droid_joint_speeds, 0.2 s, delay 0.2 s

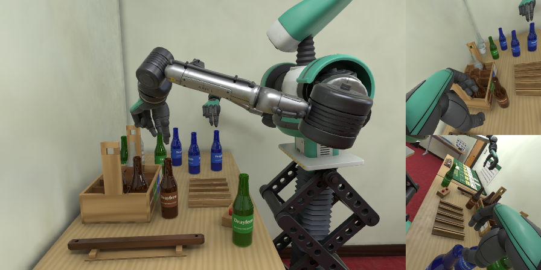R joints -14 51 41 116 115 -97 -54, 317 -333 1019, 1 32 -95, 31 90 31, 42, tips 15 18 124, 24 75 125, 6 75 125, -10 40 66, -21 39 59. L joints 79 66 -60 87 123 -76 -36, 502 252 1093, -13 -29 -95, -50 84 -19, 42, tips 15 -18 124, 23 -75 125, 7 -75 125, -10 -40 66, -22 -39 60. Torso joints 276. Base. Camera 418 922 1238, -3 -98 -21, -100 4 -1

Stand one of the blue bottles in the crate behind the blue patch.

[-0.01, 0.00, 0.01, 0.00, 0.00, -0.01, 0.01, 0.56, 0.000, 0.000, 0.000, 0.000, 0.000, 0.000, 0.000, 0.000, 0.000, 0.000, 0.000, 0.000, 0.000, 0.000, 0.000, 0.00, 0.01, 0.00, 0.01, 0.00, 0.00, 0.01, 0.56, 0.000, 0.000, 0.000, 0.000, 0.000, 0.000, 0.000, 0.000, 0.000, 0.000, 0.000, 0.000, 0.000, 0.000, 0.000, 0.000, 0.000, 0.000, 0.00]
